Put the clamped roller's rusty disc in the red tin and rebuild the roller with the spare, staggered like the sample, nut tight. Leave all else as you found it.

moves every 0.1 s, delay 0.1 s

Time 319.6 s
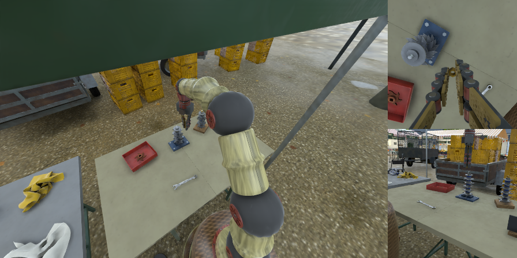C546 R482651408500600499593500463011e519553314

R466500526501483501500
R473507521501485500500
R481512515501487500500
R490513507501491501500
R498510502501495501500
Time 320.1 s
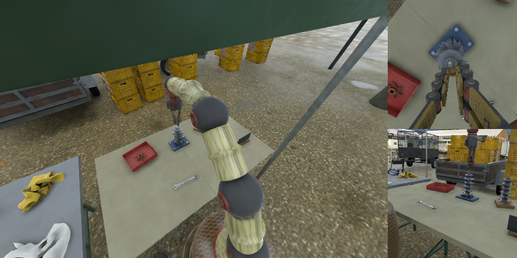C546 R469656418500600500599500488011e511563324

R502505499
hold
R501499499
hold
hold
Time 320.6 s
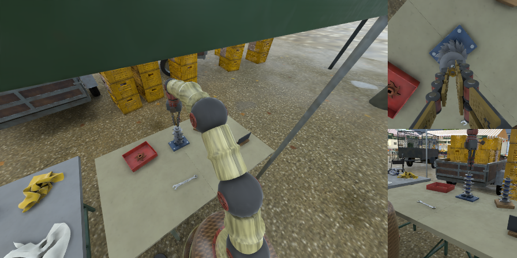C546 R469658418500600500599500490011e511564324

R501501499
R502504499
R502505499
R501504499
R501503499
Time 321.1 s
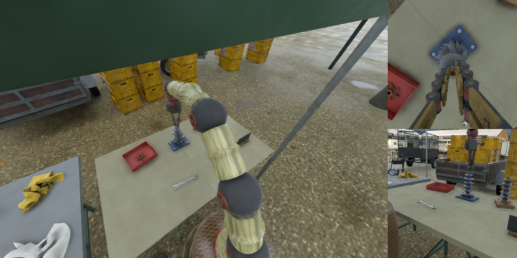C546 R469660418500600500599500490011e510565325

R501503499
R502504499
R502504499
R501502499
hold
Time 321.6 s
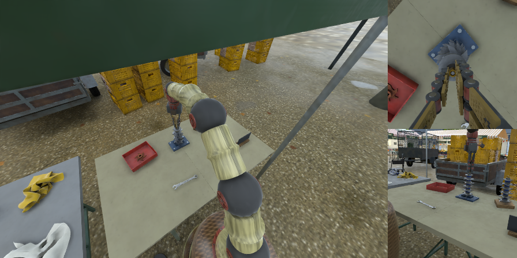C546 R469662418500600500599500490011e510565326

hold
R501500500500522500500
R501500500500545501500
R501500500500554501500
R501500500499554500500
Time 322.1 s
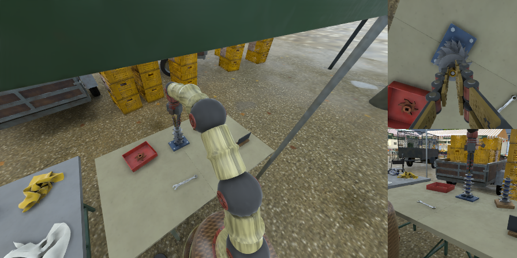C546 R469662419500600500581500441011e510565326

R501500500499554500500
R502500500500555501500
R502500499500555501500
R502500499500554500500
R502500499500554500500
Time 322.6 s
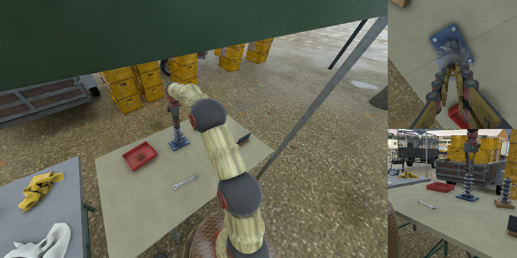C546 R469663419500600500492500400011e510565326

R502500499500555501500
R502500499499555501500
R502500499499554501500
R501500499499554501500
R501500499500554500500
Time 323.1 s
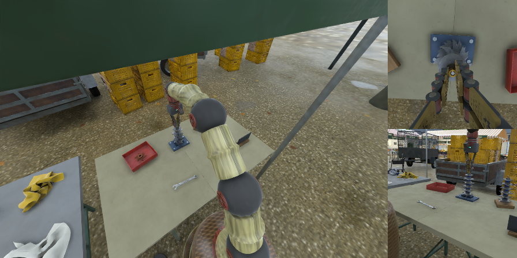C546 R469663419500600500411500454011e510565326

R501500499500554500500
R501500499500553501500
R501500499500553501500
R501499499499554501500
R501499499499554501500
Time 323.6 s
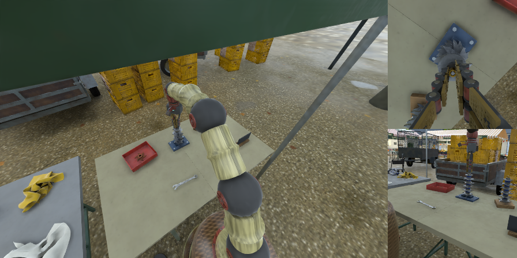C546 R469663418500600500413500550011e510565326

R501499499500553501500
R501499499500553500500
R501499499500553501500
R501499499500553501500
R501499499500553500500
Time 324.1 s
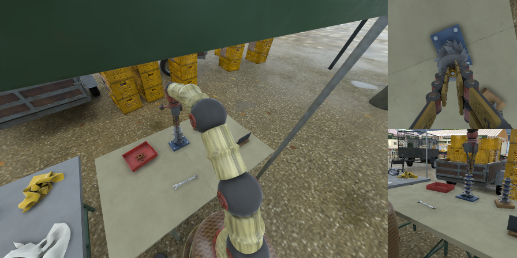C546 R469663418500600500495500600011e510565326

R501499499500553500500
R501499499500549501511
R501499499500530501500
R501499499500511500500
hold
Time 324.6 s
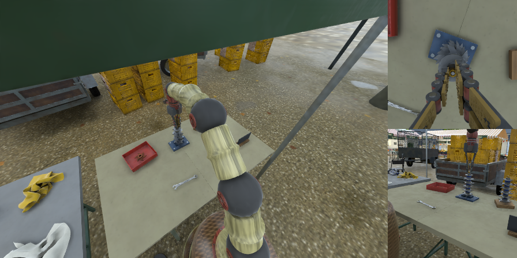C546 R469663418500600500559500581013e510565325

R501498499
hold
R502497499500496501500
R501498499500477500500
R501498498500457500500
